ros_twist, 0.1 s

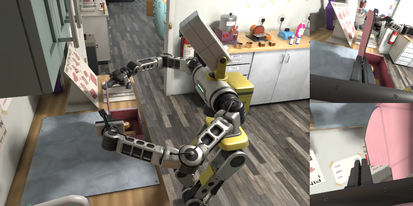R 570 -194 184, 80 56 -22, -58 82 0, 3. L 558 85 184, 0 -98 -21, -100 0 1, 2. Base. Camera 538 993 842, -16 -82 -55, -98 19 1

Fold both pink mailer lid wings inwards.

right_twist: {linear: {x: -0.084, y: 0.041, z: 0.001}, angular: {x: 0.00, y: 0.00, z: 0.00}}
right_gripper: {position: 0.013}
left_twist: {linear: {x: 0.000, y: 0.000, z: 0.000}, angular: {x: 0.00, y: 0.00, z: 0.00}}
left_gripper: {position: 0.000}
cmd_vel: {linear: {x: 0.000, y: 0.000}, angular: {z: 0.00}}
